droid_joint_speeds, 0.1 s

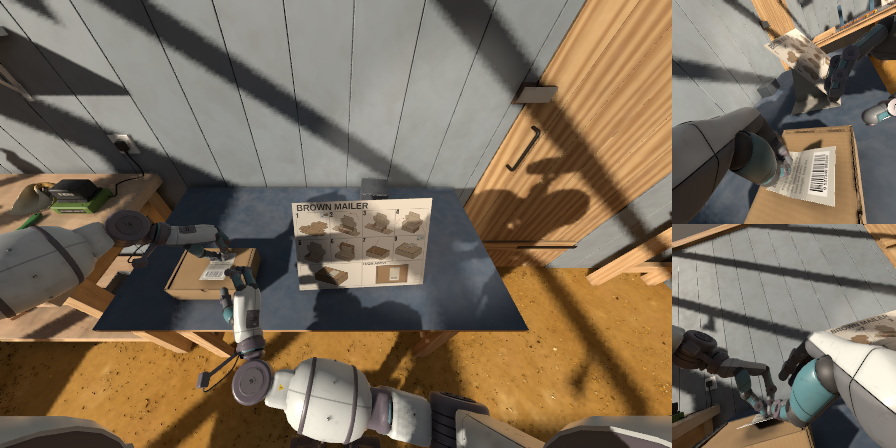R joints 24 9 -79 105 -84 -62 132, 427 297 943, 68 67 -28, 65 -39 66, 34, tips 21 31 153, 30 85 155, 6 86 155. L joints 39 76 -49 104 111 -39 -52, 549 380 893, 2 -16 -99, -57 81 -14, 0, tips 21 -54 152, 29 -66 155, 6 -63 153. Torso joints 542. Base. Head 0 49. Camera 139 -1 1518, 66 0 -75, 0 -100 0

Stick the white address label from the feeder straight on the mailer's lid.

[-0.02, 0.45, 0.09, 0.48, 0.11, 0.05, -0.05, 0.55, -0.003, -0.036, 0.000, 0.000, 0.034, 0.000, 0.000, 0.032, 0.000, 0.00, 0.03, 0.01, 0.02, 0.03, -0.01, -0.01, 1.00, 0.000, 0.000, 0.000, 0.000, 0.000, 0.000, 0.000, 0.000, 0.000, 0.000, 0.000, 0.000, 0.00, 0.00, 0.00]
